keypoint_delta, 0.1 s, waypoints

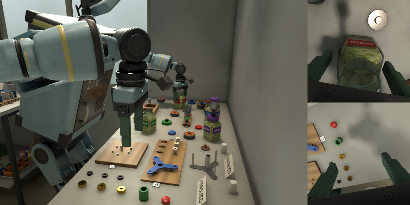R -51 228 508, 0 100 1, -24 1 -97, 80. L 181 424 1519, 1 100 0, -74 1 -67, 92. Base. Camera 494, 0 28 96, 100 0 0

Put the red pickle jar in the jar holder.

R499500501502500498502498498 L501503500499500499497501500 B501500500
